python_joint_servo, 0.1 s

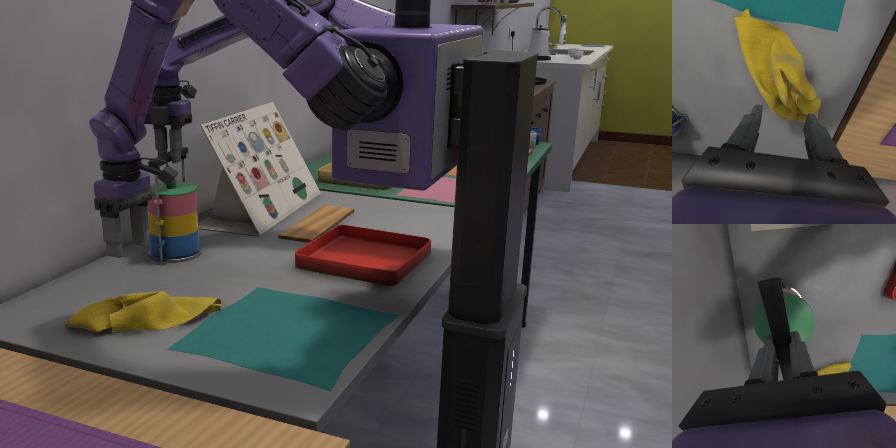R joints 117 -3 35 59 -11 -78 -44, 610 -51 226, 0 0 -100, -98 -18 0, 21. L joints 137 10 3 108 -9 -35 19, 478 266 142, 0 0 -100, 1 100 0, 59. Torso joints 824. Base. Camera -354 1262 577, 38 -88 -30, -92 -40 1
right.servo_j([2.034, -0.045, 0.611, 1.024, -0.184, -1.365, -0.776])
right.gripper.move(0.021)
left.servo_j([2.384, 0.172, 0.048, 1.879, -0.158, -0.609, 0.339])
left.gripper.move(0.059)
torso.move(0.824)
base.move(0.000, 0.000, 0.000)

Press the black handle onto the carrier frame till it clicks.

right.servo_j([2.033, -0.044, 0.609, 1.031, -0.190, -1.353, -0.779])
right.gripper.move(0.000)
